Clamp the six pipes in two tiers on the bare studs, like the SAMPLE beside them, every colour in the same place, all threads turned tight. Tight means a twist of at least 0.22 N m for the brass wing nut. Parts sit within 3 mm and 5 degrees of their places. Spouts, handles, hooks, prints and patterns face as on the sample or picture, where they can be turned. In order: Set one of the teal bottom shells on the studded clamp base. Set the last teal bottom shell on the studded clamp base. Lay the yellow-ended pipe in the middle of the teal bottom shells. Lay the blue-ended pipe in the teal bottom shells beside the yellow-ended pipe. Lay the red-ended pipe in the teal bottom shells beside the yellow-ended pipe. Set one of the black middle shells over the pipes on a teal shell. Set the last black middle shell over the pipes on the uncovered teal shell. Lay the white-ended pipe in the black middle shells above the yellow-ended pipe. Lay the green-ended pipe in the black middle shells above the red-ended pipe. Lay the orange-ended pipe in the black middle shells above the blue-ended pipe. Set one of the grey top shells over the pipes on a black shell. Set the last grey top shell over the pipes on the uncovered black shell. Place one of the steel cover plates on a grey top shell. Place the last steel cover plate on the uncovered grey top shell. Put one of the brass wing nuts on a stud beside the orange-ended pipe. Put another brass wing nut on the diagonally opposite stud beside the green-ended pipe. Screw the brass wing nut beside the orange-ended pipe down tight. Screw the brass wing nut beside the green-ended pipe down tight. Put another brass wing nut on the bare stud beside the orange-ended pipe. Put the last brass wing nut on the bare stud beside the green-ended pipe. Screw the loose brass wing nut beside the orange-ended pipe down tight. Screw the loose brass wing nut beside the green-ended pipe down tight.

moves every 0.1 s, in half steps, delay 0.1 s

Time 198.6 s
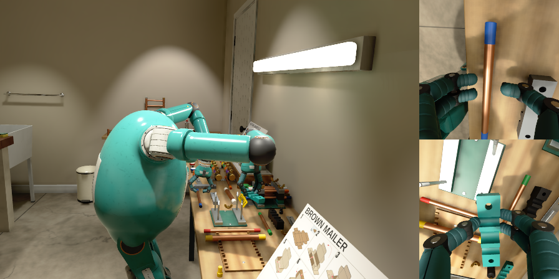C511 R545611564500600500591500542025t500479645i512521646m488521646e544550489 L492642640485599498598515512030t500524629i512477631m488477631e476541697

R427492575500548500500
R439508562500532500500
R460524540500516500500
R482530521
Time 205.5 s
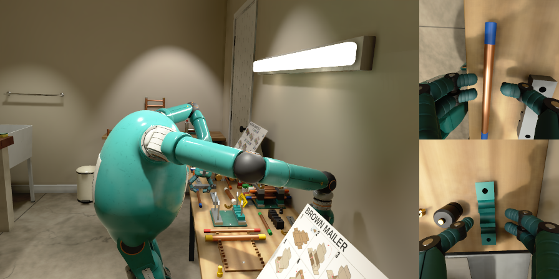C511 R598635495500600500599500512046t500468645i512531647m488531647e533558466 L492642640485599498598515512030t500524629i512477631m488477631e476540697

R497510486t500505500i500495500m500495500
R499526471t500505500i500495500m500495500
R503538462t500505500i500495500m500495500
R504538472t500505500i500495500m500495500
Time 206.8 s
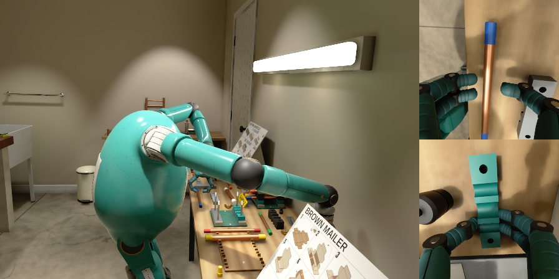C511 R598644487500600500599500512025t500478645i512520646m488521646e532562465 L492642640485599498598515512030t500524629i512477631m488477631e476541697

R499458504
R492438510
R476418528
R459410551e485446479
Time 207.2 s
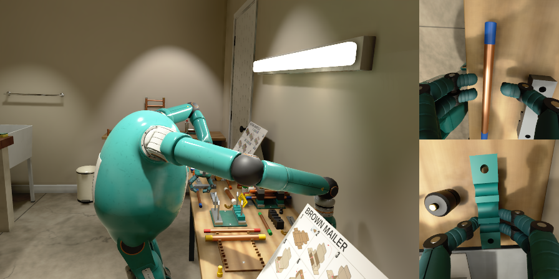C511 R597636488501600500599499512025t500479645i512521647m488521646e530558463 L492642640485599498598515512030t500524629i512477631m488477631e476541697

R441422572e486450483
R430442584
R425462592
R424470594
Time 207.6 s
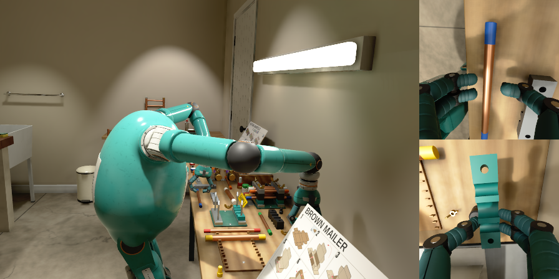C511 R585620503501600500599499512025t500479645i512521647m488521646e527548459 L492642640485599498598515512030t500524629i512477631m488477631e476541696

R420476597
R421478599
R421480599499500502500e529494536
R421480599e534494547
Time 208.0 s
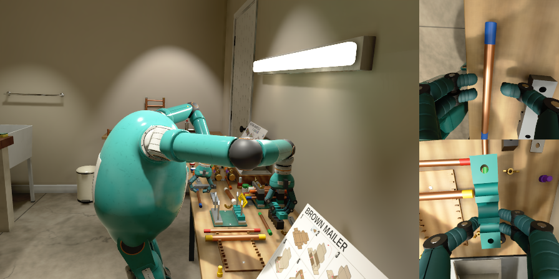C511 R568614524501600500599499511025t500479645i512521647m488521646e529547462 L492642640485599498598515512030t500524629i512477631m488477631e476540696

R421480599500500500500
R421478599
R420482597
R421482599
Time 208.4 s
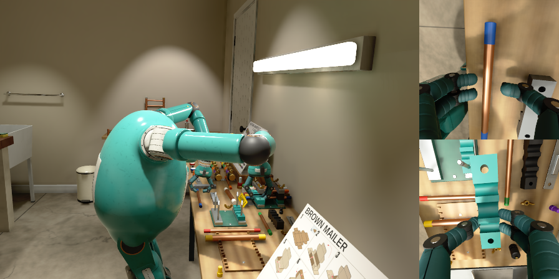C511 R553610544501600500599499512025t500479645i512521647m488521646e537546474 L492641640485599498598515512030t500524629i512477631m488477631e476540696

R421486599
R421492599e532498610
R425508592
R436524577500502500500
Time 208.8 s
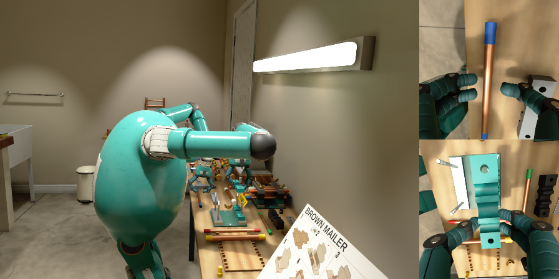C511 R533606568500600500599500511025t500479645i512521647m488521646e546547495 L492642640485599498598515512030t500524629i512477631m488477631e476541697

R461532550
R481536523500500500500
R494524508
hold
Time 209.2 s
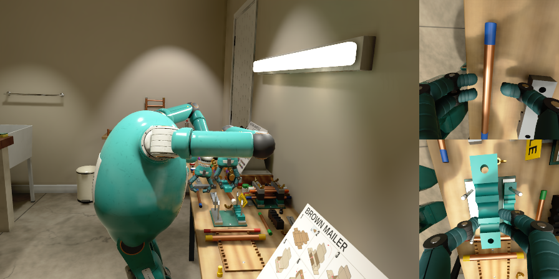C511 R524613580501600500599500511025t500479645i512521647m488521646e548551511 L492642640485599498598515512030t500524629i512477631m488477631e476541697

R500500500
hold
R497500495
R481502472502500501500
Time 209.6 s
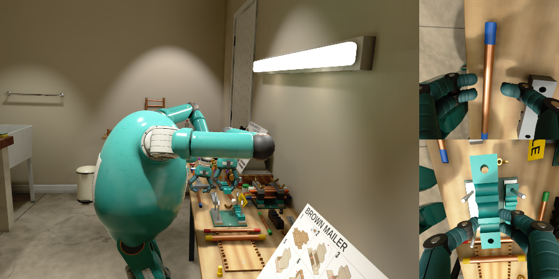C511 R523614580500600500599500511025t500479645i512521647m488521646e548552511 L492642640485599498598515512030t500524629i512477631m488477631e476541697

R463502449504502501500
R458504446i500488496
R467504454502502500500
R482506476
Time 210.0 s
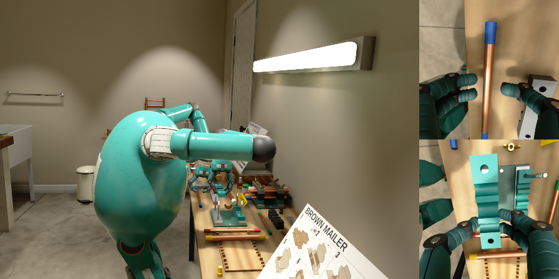C511 R517614572500600502599500510025t500479645i512521647m488521646e547552503 L492642640485599498598515512030t500524629i512477631m488477631e476541697

R494510493
R500512500
R500510500
R500508500
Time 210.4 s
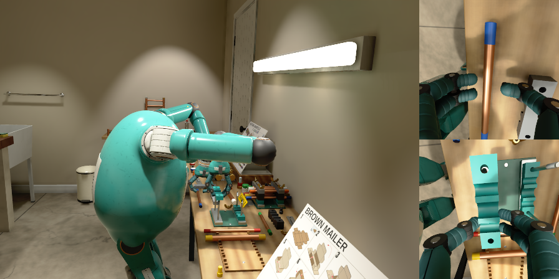C511 R514616568500600502600500509025t500479645i512520647m488521646e547554501 L492642640485599498598515512030t500524629i512477631m488477631e476541697

R500510500
R500510502
R500510502
hold
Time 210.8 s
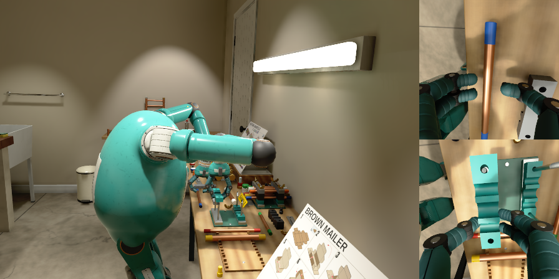C511 R514618569500600502600500510025t500479645i512520647m488521646e547555501 L492642640485599498598515512030t500524629i512477631m488477631e476541697

hold
hold
R502514500
R502532500
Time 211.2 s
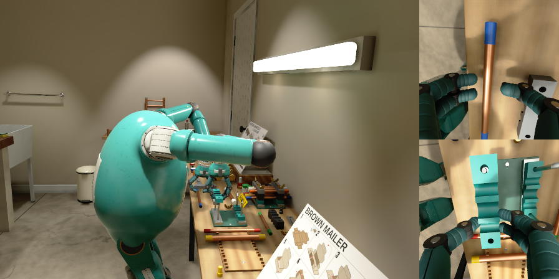C511 R514619569500600503600500510025t500479645i512520647m488521646e547556501 L492642640485599498598515512030t500524629i512477631m488477631e476541697

R502550500
R500562500
R500566500
R502560500
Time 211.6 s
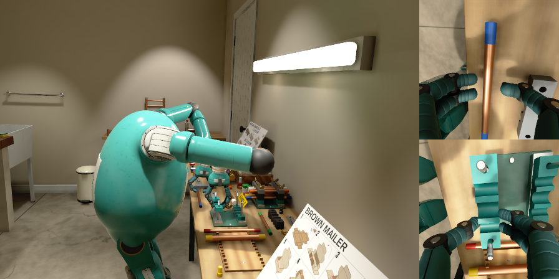C511 R514631569500600502600500510025t500479645i512520646m488521646e546562501 L492642640485599498598515512030t500524629i512477631m488477631e476541697

R502544500
R500528502
R500514502
hold
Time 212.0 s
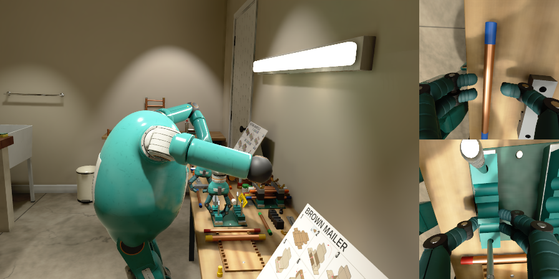C511 R514639569500600502600500510025t500479645i512520646m488521646e545569501 L492642640485599498598515512030t500524629i512477631m488477631e476541697

hold
Rt500507498i500494498m500495499
R502500500t500499500i500499500m500499500
Rt500499500i500502500m500502500
Rt500498500i500503500m500503500
Rt500497500i500504500m500504500
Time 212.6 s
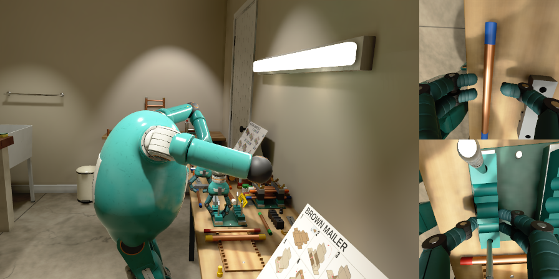C511 R514639569500600503600500510027t500477646i512520646m488521646e545569501 L492642640485599498598515512030t500524629i512477631m488477631e476541697

R500496500e500490502
R500478498
R500456498i500502500
R502428500
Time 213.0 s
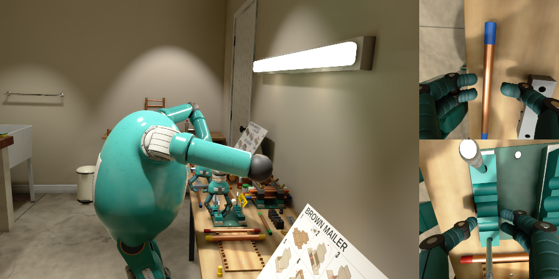C511 R514637569500600503600500510034t500474646i512524647m488525646e545567501 L492641640485599498598515512030t500524629i512477631m488477631e476540697

R510402498498496500500
R529394493496480501500m500501500
R551406488494462501500
R576438482492448500500
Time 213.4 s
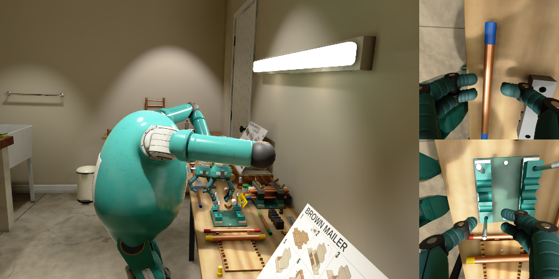C511 R518618568500600501599500516035t500473646i512526647m488525646e546554499 L492642640485599498598515512030t500524629i512477631m488477631e476540697

R597474477492438500500t500499500
R604502469490432502500
R595518457489430505500e493496469
R564526442489432505500
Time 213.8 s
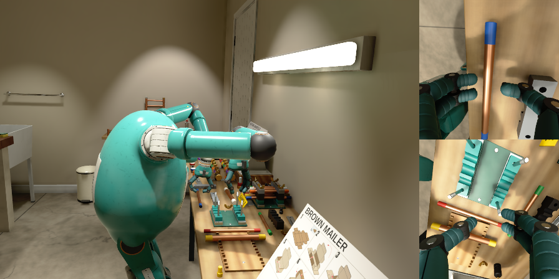C511 R537611562501600495582502557036t500473646i512526647m488526646e545548492 L492642640485599498598515512030t500524629i512477631m488477631e476541697

R530528429491434504500 L500500500
R489528418491432504500
R453526415489430507500
R426528415488430509500
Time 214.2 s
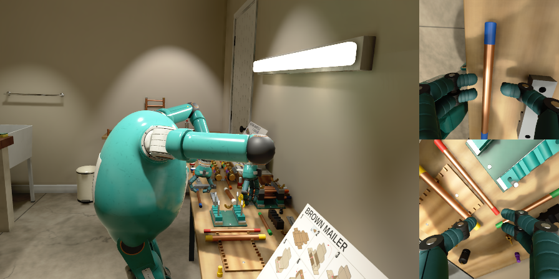C511 R544617547501599488544510589036t500473646i512526647m488526646e541548481 L492642640485599498598515512030t500524629i512477631m488477631e476541697

R415532419488434509500
R424548432490448509500
R440564446494464508500
R464562468497480505500e490528486
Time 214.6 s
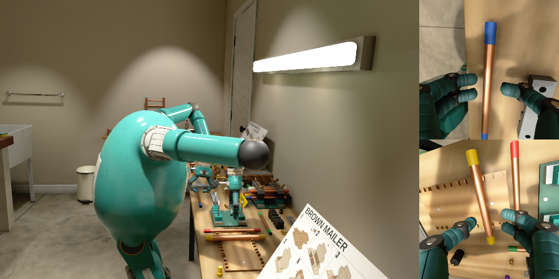C511 R527624530503598481497519598036t500473646i512526647m488526646e535550470 L492642640485599498598515512030t500524629i512477631m488477631e476541697

R484548485
R495528497
hold
hold
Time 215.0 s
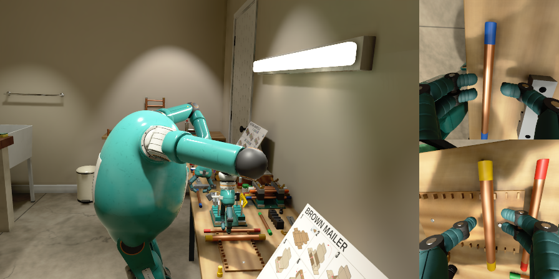C511 R522634525502598480488520597036t500473646i512526647m488526646e534556468 L492642640485599498598515512030t500524629i512477631m488477631e476541697

hold
R523502503498500500500t500501500i500499500
R542504502t500505498i500496499m500497499
R537508501t500504500i500497500m500497500
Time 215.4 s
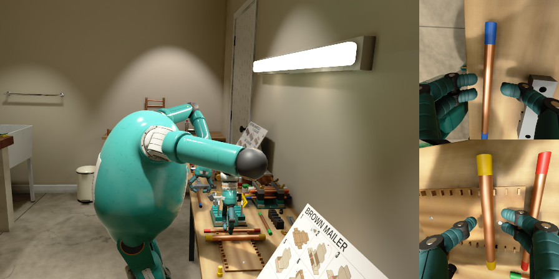C511 R524635525502598479488521597036t500473646i512526647m488526646e534556468 L492642640485599498598515512030t500524629i512477631m488477631e476541697

R525512500t500504499
R512518497t500508498i500494499m500494499
R503522495t500501500i500499500m500499500
R501522496t500505499i500495499m500496499
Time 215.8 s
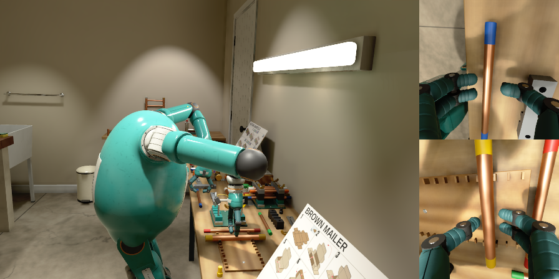C511 R530638525502598479488521597024t500480644i512521646m488522646e534556468 L492642640485599498598515512030t500524629i512477631m488477631e476541697

R499518496t500496502i500502501m500501501
R500510498
hold
hold
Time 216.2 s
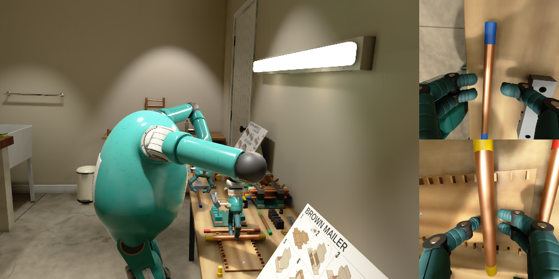C511 R530641525502598479488521597025t500478645i512520646m488521646e534558468 L492642640485599498598515512030t500524629i512477631m488477631e476541697

R500500500t500505500i500496500m500496500
R500498500
R500500500t500505500i500495500m500496500
Rt500501500i500495500m500496500
Ri500495500m500496500
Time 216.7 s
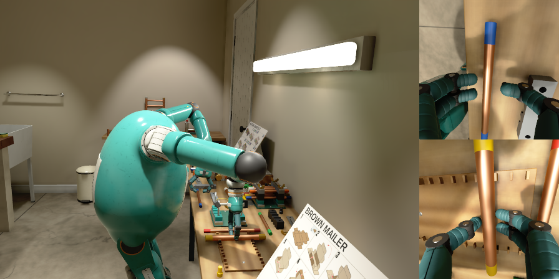C511 R530641525502598479488521597021t500480646i512518646m488518646e534558468 L492642640485599498598515512030t500524629i512477631m488477631e476541697

Ri500501500m500496500
Rt500506498i500497499m500498499
R500500500t500515494i500491496m500493497
R500492502t500523490i500484494m500486494
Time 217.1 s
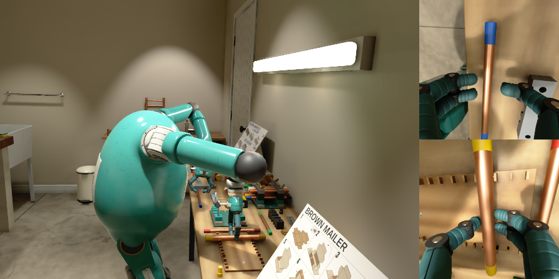C511 R530641525502598479488521597019t500480646i512516647m488515647e534558468 L492642640485599498598515512030t500524629i512477631m488477631e476541697

R499480504t500524489i500482492m500483493
R499456515
R498436527502500500500t500522490m500483493
R494420555506500501500i500481492
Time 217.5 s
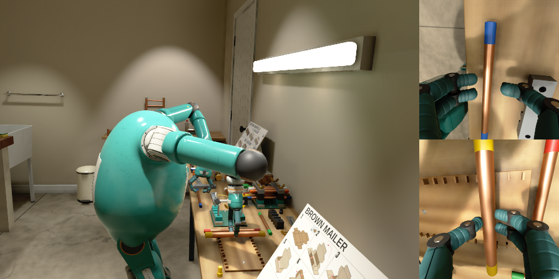C511 R530637526502598479488521597015t500483645i512515646m488515646e534556468 L492642640485599498598515512030t500524629i512477631m488477631e476541697

R490414580511500502500
R491416599515500503500e532464564
R490424607517502502500
R487436612515502503500
